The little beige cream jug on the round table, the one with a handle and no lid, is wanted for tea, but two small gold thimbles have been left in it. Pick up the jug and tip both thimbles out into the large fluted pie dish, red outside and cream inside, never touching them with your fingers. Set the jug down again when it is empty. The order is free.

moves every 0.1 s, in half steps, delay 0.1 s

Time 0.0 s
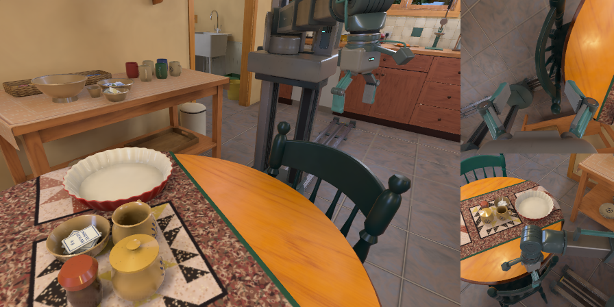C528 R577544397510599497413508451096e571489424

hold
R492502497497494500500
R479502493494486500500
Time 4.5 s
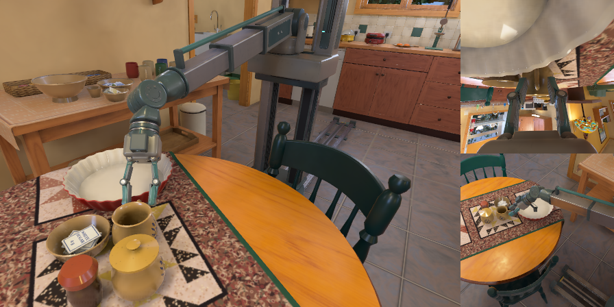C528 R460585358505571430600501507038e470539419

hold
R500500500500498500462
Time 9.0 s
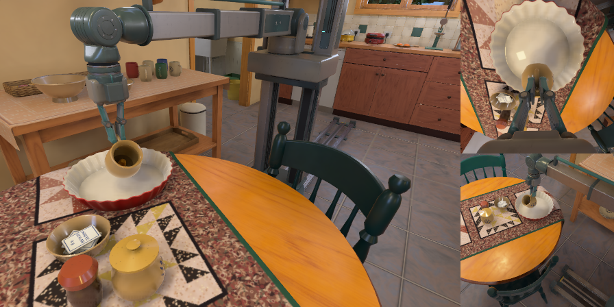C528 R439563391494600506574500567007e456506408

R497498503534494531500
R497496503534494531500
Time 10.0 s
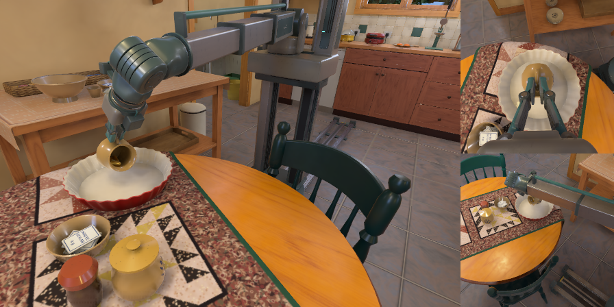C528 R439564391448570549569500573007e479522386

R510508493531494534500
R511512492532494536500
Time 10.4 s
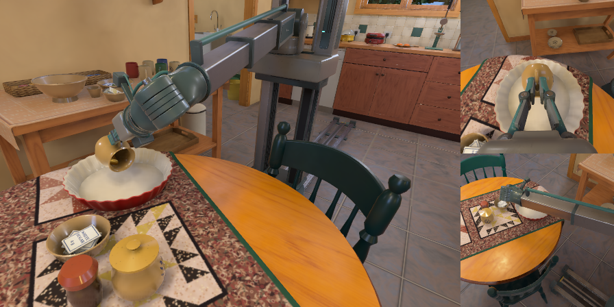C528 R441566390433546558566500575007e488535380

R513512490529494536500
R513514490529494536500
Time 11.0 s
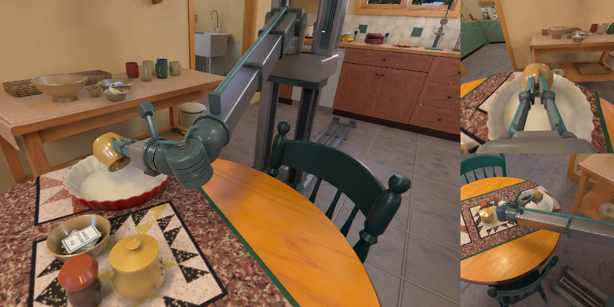C528 R444569387422511562562500578007e497558375

R504504496513498516500
R503502497
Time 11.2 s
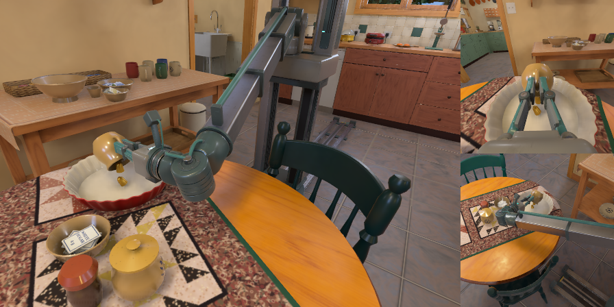C528 R444570387421502561561500579007e497562375

R501500499504500504500
hold
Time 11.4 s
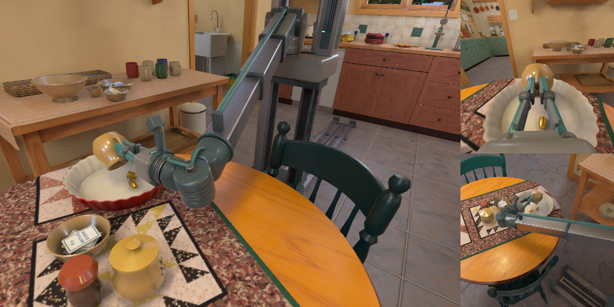C528 R444570387421500561561500579007e498563375

R500498500501500501500
R500498500
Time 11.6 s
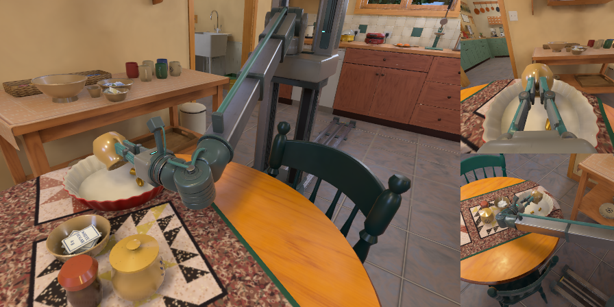C528 R444570387421499561561500579007e498563374

hold
hold
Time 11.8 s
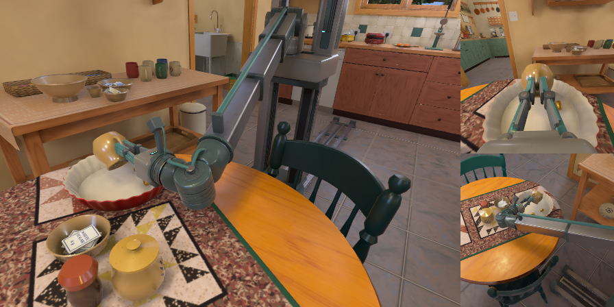C528 R444570387421499561561500579007e498563374

hold
hold
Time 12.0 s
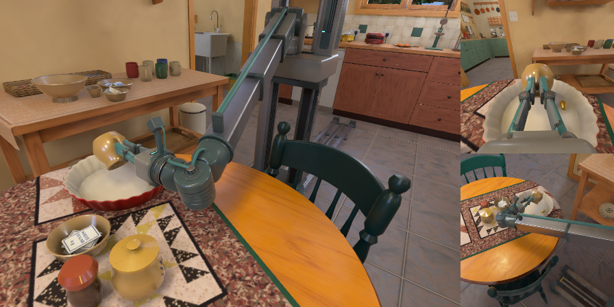C528 R444570387421499561561500579007e498563374

hold
hold
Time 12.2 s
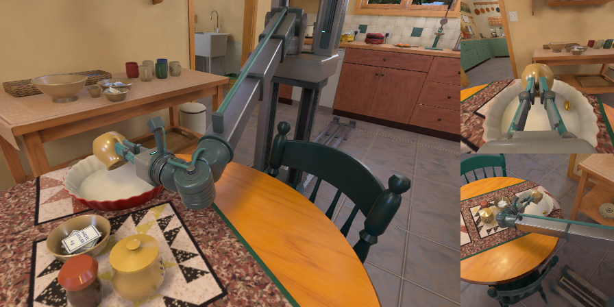C528 R444570387421499561561500579007e498563374

hold
hold
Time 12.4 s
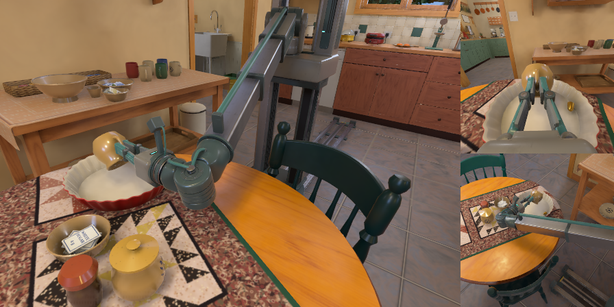C528 R444570387421499561561500579007e498563374

hold
R499498501497500497500
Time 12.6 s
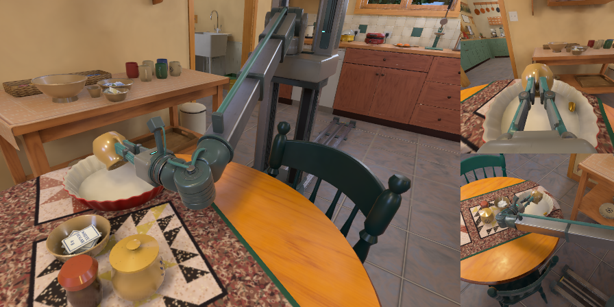C528 R444570387421499561561500579007e498563374

R497496503493502490500
R494492506485502482500
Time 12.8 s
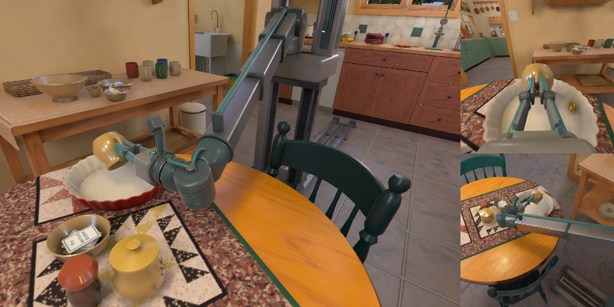C528 R444569387421504562562500579007e497562375

R491490508479504473500
R490488510475504469500
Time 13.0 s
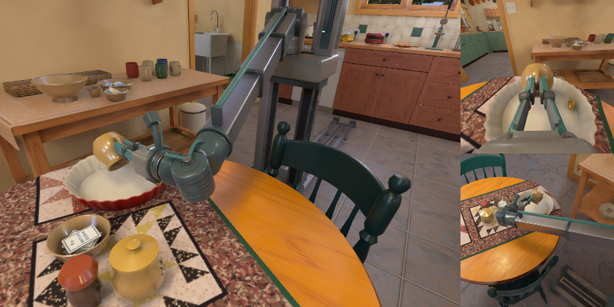C528 R443569388423515562562500578007e496556375

R487488510472506466500
R487486510472506466500
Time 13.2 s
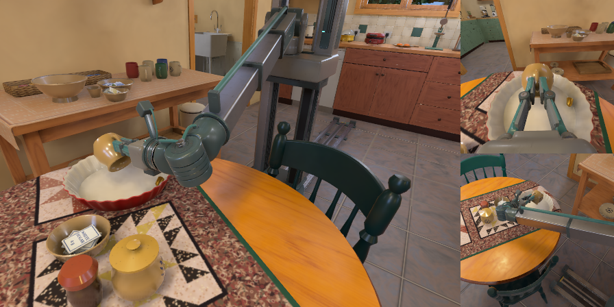C528 R442568388426528561564500577007e494548376

R486484511471506467500
R489484511471506467500
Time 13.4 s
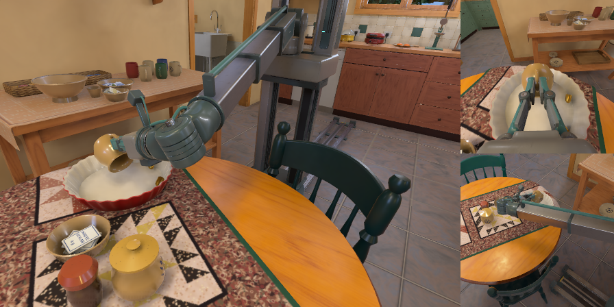C528 R441566389431541559565500576007e490540378

R490484510471506467500
R489486508469506466500
